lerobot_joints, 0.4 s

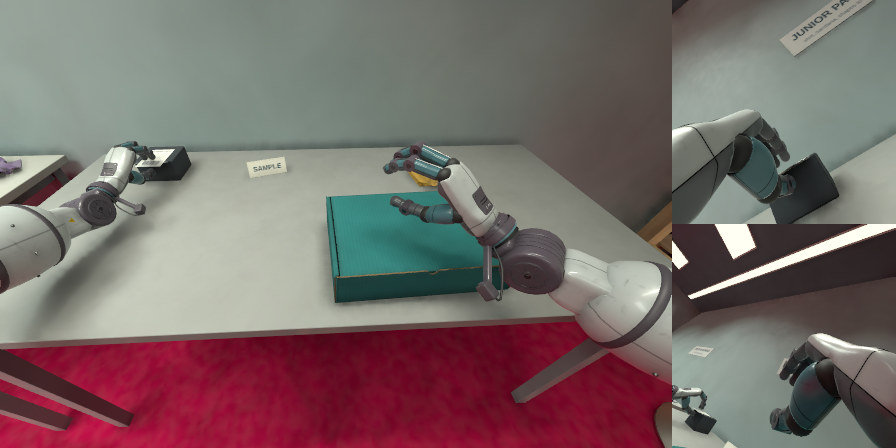R joints 47 67 -29 129 68 18 -4, 651 -159 215, 68 68 -27, 18 19 96, 50, tips 21 23 153, 30 93 154, 6 94 154. L joints 100 56 -83 67 -77 -26 160, 1029 510 80, 87 -3 -49, -49 2 -87, 24, tips 22 -37 153, 30 -82 154, 6 -81 154. Torso joints 335. Base. Head -5 42. Camera 247 -7 491, 74 -7 -67, -9 -100 0
{"right_j1.pos": 47.3, "right_j2.pos": 67.3, "right_j3.pos": -28.8, "right_j4.pos": 129.0, "right_j5.pos": 67.9, "right_j6.pos": 18.1, "right_j7.pos": -4.1, "right_grip.pos": 42, "right_thumb_x.pos": 21.3, "right_thumb_y.pos": 22.5, "right_thumb_z.pos": 153.1, "right_index_x.pos": 30.2, "right_index_y.pos": 93.2, "right_index_z.pos": 154.4, "right_middle_x.pos": 6.0, "right_middle_y.pos": 93.6, "right_middle_z.pos": 154.4, "left_j1.pos": 99.6, "left_j2.pos": 56.3, "left_j3.pos": -83.0, "left_j4.pos": 67.4, "left_j5.pos": -76.6, "left_j6.pos": -26.1, "left_j7.pos": 159.7, "left_grip.pos": 20, "left_thumb_x.pos": 21.5, "left_thumb_y.pos": -36.7, "left_thumb_z.pos": 153.2, "left_index_x.pos": 29.6, "left_index_y.pos": -81.5, "left_index_z.pos": 154.4, "left_middle_x.pos": 5.7, "left_middle_y.pos": -80.6, "left_middle_z.pos": 154.3, "t1.pos": 334.6, "forward.pos": 0.0, "left.pos": 0.0, "turn_left.pos": 0.0, "pan.pos": -5.1, "tilt.pos": 42.1}

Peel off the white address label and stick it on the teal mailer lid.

{"right_j1.pos": 47.3, "right_j2.pos": 67.3, "right_j3.pos": -28.9, "right_j4.pos": 129.0, "right_j5.pos": 67.9, "right_j6.pos": 18.1, "right_j7.pos": -4.0, "right_grip.pos": 43, "right_thumb_x.pos": 21.4, "right_thumb_y.pos": 22.8, "right_thumb_z.pos": 153.1, "right_index_x.pos": 30.2, "right_index_y.pos": 93.2, "right_index_z.pos": 154.4, "right_middle_x.pos": 6.3, "right_middle_y.pos": 93.3, "right_middle_z.pos": 154.6, "left_j1.pos": 99.7, "left_j2.pos": 55.8, "left_j3.pos": -83.0, "left_j4.pos": 66.7, "left_j5.pos": -77.0, "left_j6.pos": -26.0, "left_j7.pos": 160.2, "left_grip.pos": 20, "left_thumb_x.pos": 21.4, "left_thumb_y.pos": -37.0, "left_thumb_z.pos": 153.3, "left_index_x.pos": 29.5, "left_index_y.pos": -80.1, "left_index_z.pos": 154.2, "left_middle_x.pos": 5.6, "left_middle_y.pos": -78.2, "left_middle_z.pos": 154.8, "t1.pos": 334.6, "forward.pos": -0.1, "left.pos": -0.1, "turn_left.pos": 0.0, "pan.pos": -5.2, "tilt.pos": 41.9}
